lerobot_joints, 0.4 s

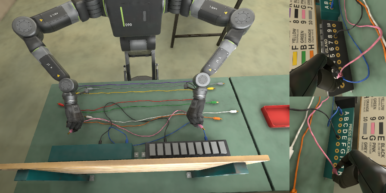R joints 95 57 -123 99 13 -33 36, 586 -344 91, 53 -49 -69, 69 73 1, 2, tips 16 34 124, 17 57 125, 7 45 62, -10 43 56, -22 42 51. L joints 93 53 -121 99 13 -32 34, 594 294 90, 58 43 -69, -61 79 -1, 2, tips 14 -34 124, 16 -58 125, 7 -45 63, -10 -42 56, -22 -42 51. Torso joints 324. Base. Camera 832 32 809, -50 -1 -87, 4 100 -3
{"right_j1.pos": 95.1, "right_j2.pos": 57.3, "right_j3.pos": -123.2, "right_j4.pos": 98.7, "right_j5.pos": 12.6, "right_j6.pos": -32.8, "right_j7.pos": 35.7, "right_grip.pos": 2, "right_thumb_x.pos": 15.7, "right_thumb_y.pos": 33.9, "right_thumb_z.pos": 124.0, "right_index_x.pos": 16.8, "right_index_y.pos": 57.2, "right_index_z.pos": 125.2, "right_middle_x.pos": 6.8, "right_middle_y.pos": 44.7, "right_middle_z.pos": 62.5, "right_ring_x.pos": -9.9, "right_ring_y.pos": 42.8, "right_ring_z.pos": 55.8, "right_little_x.pos": -21.8, "right_little_y.pos": 41.7, "right_little_z.pos": 50.7, "left_j1.pos": 93.4, "left_j2.pos": 53.1, "left_j3.pos": -121.0, "left_j4.pos": 98.5, "left_j5.pos": 13.2, "left_j6.pos": -31.7, "left_j7.pos": 33.8, "left_grip.pos": 2, "left_thumb_x.pos": 14.3, "left_thumb_y.pos": -34.3, "left_thumb_z.pos": 123.8, "left_index_x.pos": 15.8, "left_index_y.pos": -58.0, "left_index_z.pos": 125.1, "left_middle_x.pos": 6.8, "left_middle_y.pos": -44.7, "left_middle_z.pos": 62.9, "left_ring_x.pos": -9.8, "left_ring_y.pos": -42.0, "left_ring_z.pos": 56.1, "left_little_x.pos": -21.7, "left_little_y.pos": -41.5, "left_little_z.pos": 51.3, "t1.pos": 324.4, "forward.pos": 0.0, "left.pos": 0.0, "turn_left.pos": 0.0}

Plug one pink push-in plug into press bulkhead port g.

{"right_j1.pos": 96.7, "right_j2.pos": 57.2, "right_j3.pos": -125.9, "right_j4.pos": 93.8, "right_j5.pos": 11.6, "right_j6.pos": -11.9, "right_j7.pos": 27.9, "right_grip.pos": 0, "right_thumb_x.pos": 16.4, "right_thumb_y.pos": 45.0, "right_thumb_z.pos": 120.5, "right_index_x.pos": 17.6, "right_index_y.pos": 45.9, "right_index_z.pos": 121.9, "right_middle_x.pos": 6.8, "right_middle_y.pos": 44.7, "right_middle_z.pos": 62.3, "right_ring_x.pos": -10.3, "right_ring_y.pos": 42.2, "right_ring_z.pos": 55.9, "right_little_x.pos": -21.5, "right_little_y.pos": 41.7, "right_little_z.pos": 50.6, "left_j1.pos": 93.1, "left_j2.pos": 46.0, "left_j3.pos": -121.0, "left_j4.pos": 95.7, "left_j5.pos": 13.5, "left_j6.pos": -21.2, "left_j7.pos": 28.8, "left_grip.pos": 0, "left_thumb_x.pos": 15.4, "left_thumb_y.pos": -44.0, "left_thumb_z.pos": 120.8, "left_index_x.pos": 17.0, "left_index_y.pos": -48.8, "left_index_z.pos": 122.0, "left_middle_x.pos": 6.8, "left_middle_y.pos": -44.6, "left_middle_z.pos": 62.8, "left_ring_x.pos": -9.9, "left_ring_y.pos": -41.9, "left_ring_z.pos": 56.2, "left_little_x.pos": -21.0, "left_little_y.pos": -40.8, "left_little_z.pos": 51.4, "t1.pos": 325.9, "forward.pos": 0.1, "left.pos": 0.0, "turn_left.pos": 0.0}
